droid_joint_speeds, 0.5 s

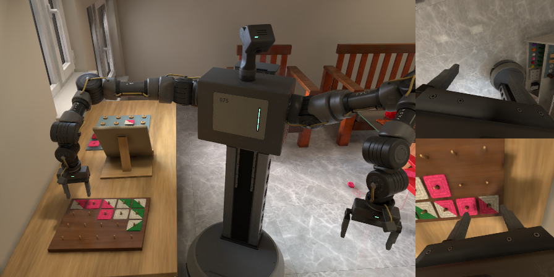R joints 103 65 -124 88 -69 6 82, 469 -555 81, 0 0 -100, 51 -86 0, 68. L joints -33 130 17 110 -56 23 135, 447 481 229, 0 0 -100, 0 -100 0, 110. Torso joints 716. Base. Camera 1224 287 947, -80 -31 -51, -36 93 1

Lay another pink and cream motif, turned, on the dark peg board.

[0.13, 0.51, -0.01, -0.21, -0.15, -0.04, -0.73, 0.38, 0.00, 0.00, 0.00, 0.00, 0.00, 0.00, 0.00, 0.00, 0.000, 0.000, 0.000, 0.000]
